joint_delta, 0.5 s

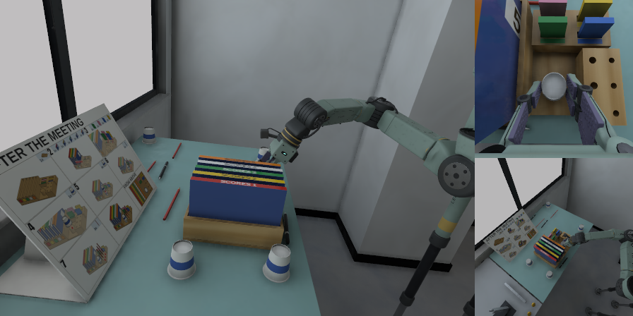R joints 72 99 -83 117 -98 72 46, 761 -94 866, 47 1 -88, 3 -100 0, 42. Torso joints 580. Base. Camera 813 675 1269, 2 -91 -41, -99 -7 10

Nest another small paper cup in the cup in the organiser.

R500492491503487496503514 B500500500
